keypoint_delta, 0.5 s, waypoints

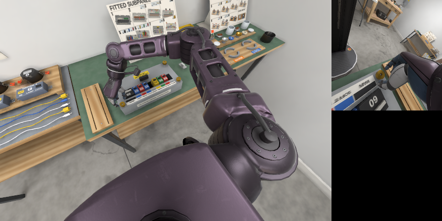R -207 427 274, 1 100 -1, -50 0 -86, 21, tips 13 16 104, 13 62 106, 6 37 62, -8 34 55, -18 32 50. Base. Camera 1372, 0 88 47, 100 0 0

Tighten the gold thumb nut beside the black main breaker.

R502514497498501496502501504t500500501i500499500m500500500r500500499l501500500 B500500500
